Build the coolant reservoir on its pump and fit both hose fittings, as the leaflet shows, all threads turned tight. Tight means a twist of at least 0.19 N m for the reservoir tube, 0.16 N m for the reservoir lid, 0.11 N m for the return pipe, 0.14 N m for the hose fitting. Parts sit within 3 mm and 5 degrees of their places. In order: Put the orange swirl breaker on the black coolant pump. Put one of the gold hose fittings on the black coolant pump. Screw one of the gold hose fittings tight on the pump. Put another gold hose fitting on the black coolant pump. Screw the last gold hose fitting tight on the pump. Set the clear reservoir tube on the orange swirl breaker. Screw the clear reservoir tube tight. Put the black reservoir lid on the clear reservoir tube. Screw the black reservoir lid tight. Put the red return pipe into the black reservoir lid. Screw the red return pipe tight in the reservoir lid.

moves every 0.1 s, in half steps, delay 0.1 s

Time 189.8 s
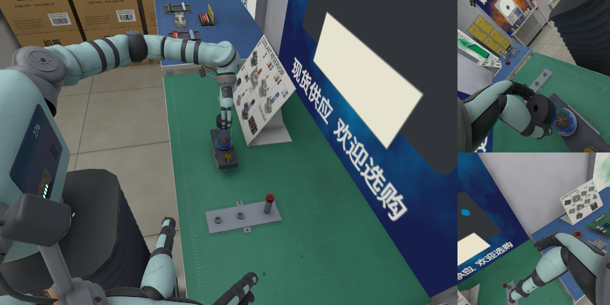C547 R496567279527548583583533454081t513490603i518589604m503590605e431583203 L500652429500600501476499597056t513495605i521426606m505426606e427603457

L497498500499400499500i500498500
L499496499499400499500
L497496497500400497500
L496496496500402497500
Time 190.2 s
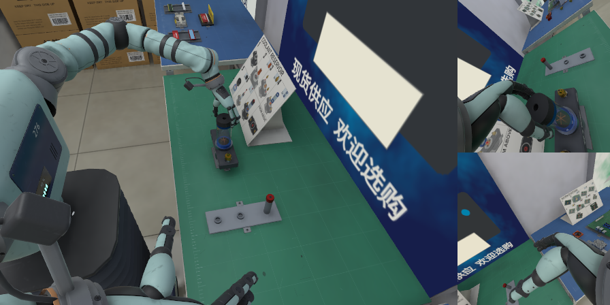C547 R496567279527548583583533454081t513490603i518589604m503590605e431583203 L500652429499600502415498553062t513498605i520423606m505423606e414596464

L496498496499402499500
L500496497500402497500
L501496499501400496500
L501496499501400496500
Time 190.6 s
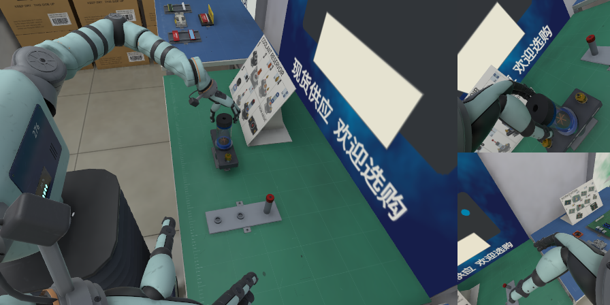C547 R496567279527548583583533454081t513490603i518589604m503590605e431583203 L500652429499600501402499482062t513498605i521423606m505423606e414594464

L500496500501408499500t500495500i499504500m500505500
L499496499503422500500t500489500i499510500m500511500
L499496499503446500500t500489500i500511500m500512500
L499496499t500499500i500498500m500499500
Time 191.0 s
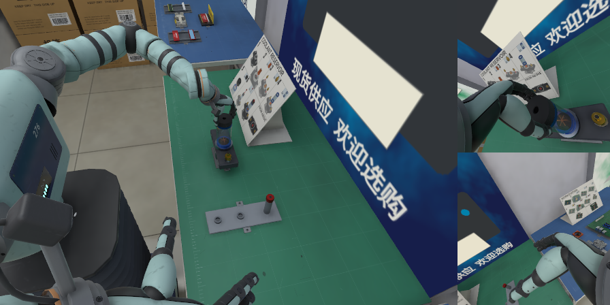C547 R496567279527548583583533454081t513490603i518589604m503590605e431583203 L500652429499600501431500427052t512494605i520429606m505430606e425597459

L497496500501494499500t502493500i500498500m500498499
Lt503484499i499502500m500503498
Lt503479498i499508500m500508498
L501496501
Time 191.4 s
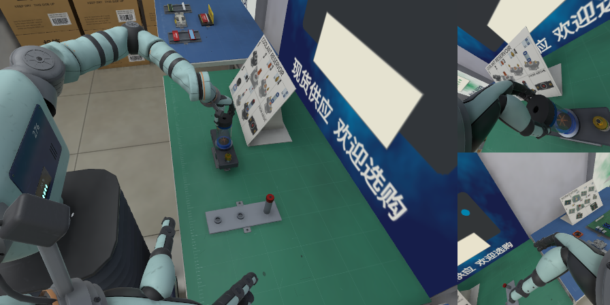C547 R496567279527548583583533454081t513490603i518589604m503590605e431583203 L500652429500600501436501423049t511491605i520430606m505431605e427597458

L501496501500510500500t503477496i500510499m500510499
L501498501500528500500m500510498
L501498501500552500500
L500498500499574501500
